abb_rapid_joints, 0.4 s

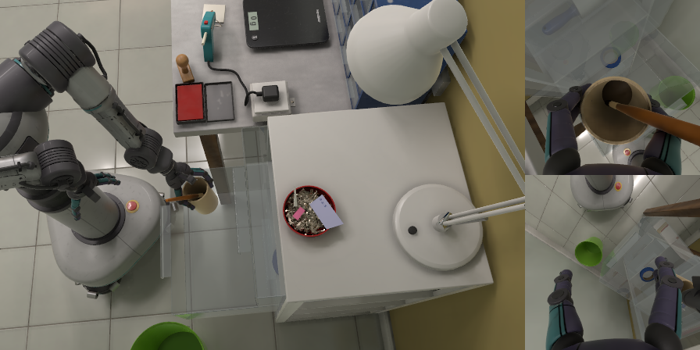R joints 145 -8 55 91 -27 -64 -26, 271 51 902, 0 0 -100, 0 100 0, 83, tips 0 -50 96, 8 49 97, -8 49 97. L joints 144 -3 0 120 37 14 56, 394 204 819, 58 16 -80, 8 -99 -14, 50, tips 0 36 96, 8 -24 97, -8 -27 97. Torso joints 186. Camera 693 58 1721, -23 27 -93, 77 64 0
T_ROB_R: MoveAbsJ [144.8,-7.7,54.6,91.1,-26.9,-63.9,-26.5], vmax, fine, tool0;
T_ROB_R: g_MoveTo 83.2;
T_ROB_R: Set_thumb [0.0,-49.8,96.1];
T_ROB_R: Set_index [7.6,49.0,96.9];
T_ROB_R: Set_middle [-7.6,49.0,96.9];
T_ROB_L: MoveAbsJ [144.4,-3.0,-0.1,120.1,36.6,13.6,55.9], vmax, fine, tool0;
T_ROB_L: g_MoveTo 49.9;
T_ROB_L: Set_thumb [0.0,35.6,95.8];
T_ROB_L: Set_index [7.6,-24.2,96.6];
T_ROB_L: Set_middle [-7.6,-27.1,96.9];
Set_torso [186.0];

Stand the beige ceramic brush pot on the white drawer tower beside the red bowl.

T_ROB_L: MoveAbsJ [158.8,-18.6,-14.0,112.9,41.6,-17.0,58.2], vmax, fine, tool0;
T_ROB_L: g_MoveTo 35.0;
T_ROB_L: Set_thumb [0.0,12.0,93.0];
T_ROB_L: Set_index [7.6,-8.4,92.8];
T_ROB_L: Set_middle [-7.6,-4.7,91.8];
